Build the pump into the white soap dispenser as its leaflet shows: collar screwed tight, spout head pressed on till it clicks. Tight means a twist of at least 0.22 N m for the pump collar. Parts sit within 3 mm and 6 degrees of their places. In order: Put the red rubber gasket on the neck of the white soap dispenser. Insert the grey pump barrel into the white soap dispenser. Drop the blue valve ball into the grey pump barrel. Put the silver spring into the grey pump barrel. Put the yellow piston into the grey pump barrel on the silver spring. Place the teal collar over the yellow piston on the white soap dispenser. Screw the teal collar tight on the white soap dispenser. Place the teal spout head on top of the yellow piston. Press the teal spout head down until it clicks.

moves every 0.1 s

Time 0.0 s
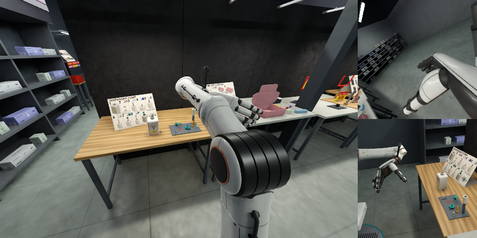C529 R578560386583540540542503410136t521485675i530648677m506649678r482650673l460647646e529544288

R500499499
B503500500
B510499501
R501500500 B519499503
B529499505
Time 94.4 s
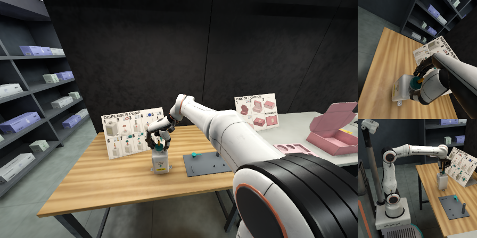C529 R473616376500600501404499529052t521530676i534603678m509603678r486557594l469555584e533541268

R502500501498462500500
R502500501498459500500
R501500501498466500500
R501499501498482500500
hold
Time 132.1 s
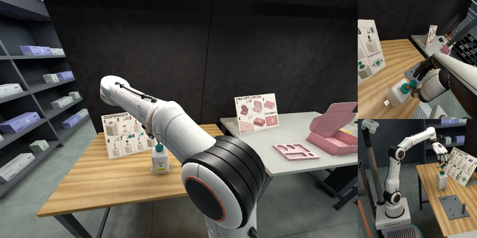C529 R473595376503600502586496551036t521538676i533595678m508595678r486557593l470555584e517544280

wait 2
Rt500502500i500498500m500498500
Rt500504500i500495500m500496500
Rt500504500
Rt500504500i500495500m501496500
Rt500503500i500495500m501496500
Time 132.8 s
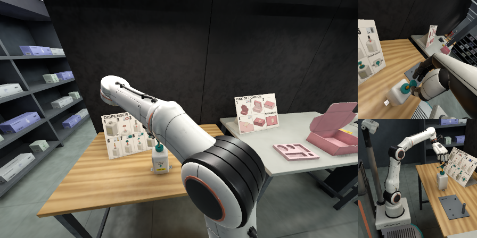C529 R473595376503600502586496551025t521543676i533589678m509590678r486557593l470555584e517544280

Rt500503500i500495500m500496500
Rt500504500i500495500m500496500
Rt500504500i500495500m500496500
Rt500504500i500495500m500496500
Rt500504500i500495500m500496500
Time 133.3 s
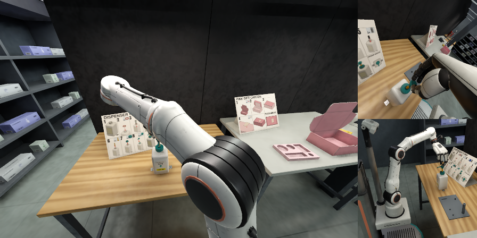C529 R473595376503600502586496551012t521549676i533581678m509583678r486557593l470555584e517544280

Rt500504500i500495500m500496500
Rt500504500i500494500m500495500
Rt500504500i500495500m500495500
Rt500504500m500495500
Rt500504500m500495500
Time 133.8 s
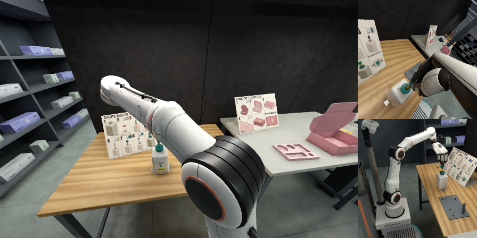C529 R473595376503600502586496551000t522555676i534573678m509576678r486557593l470555584e517544280

Rt500504500
Rt500502500m499500500
Rt500503499i500498499m500499499r500500499l500500499
Rt500504499i499497499m500498499r500500496l501501497
Rt500504499r500500496l501501496
R501502499r500500496l501501496
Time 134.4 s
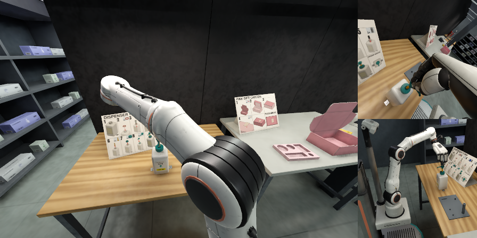C529 R473595376503600502586496551000t521558676i533573678m509573677r486557590l470556581e517544280

R502504499i500498499r500500496l500500497
R502505500r500501496l500501497
R501506500
R501508499r499501498l500501498
R501509499r499502498
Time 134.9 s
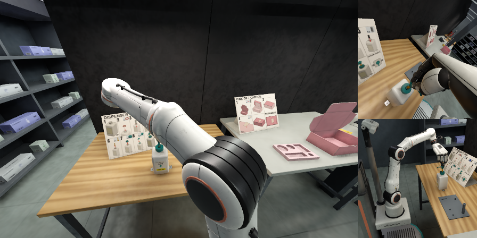C529 R473597377503600502586496551000t521558676i534572678m509573677r486558585l470558577e517544280

R500510499i499497500
R500511499
R501510499
R501511499
hold
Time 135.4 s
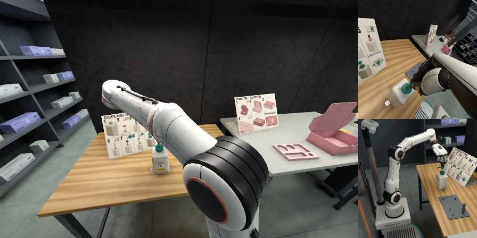C529 R473598377503600503586496551000t521558677i533570678m509572677r486559584l469558576e517544280

hold
R501505499
R501498498
R503484495i500500499m500499500
R506470492i500500499r500500501l501500501
R509462487
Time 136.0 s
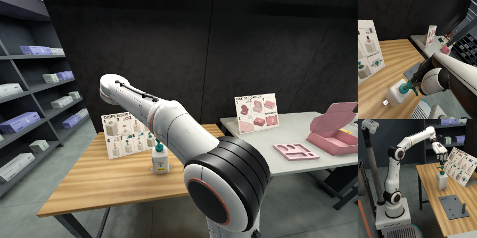C529 R474591375503600502586496551000t521558676i534572678m509573677r486559584l469558576e518544279

R511466483m500498499
R510474485r500500499
R506484491l500500499
R503492496
R502496498
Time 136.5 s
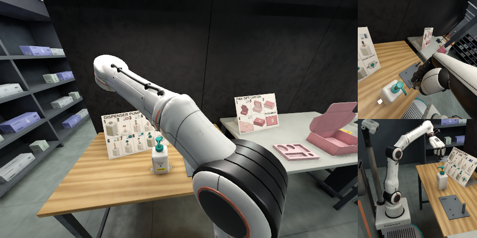C529 R477579369503600502586496551000t521558676i534573678m509573677r486559584l469558576e521543276

Rl501500500
hold
hold
hold
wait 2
R507497489506501504500t500500499i500502500m500502500
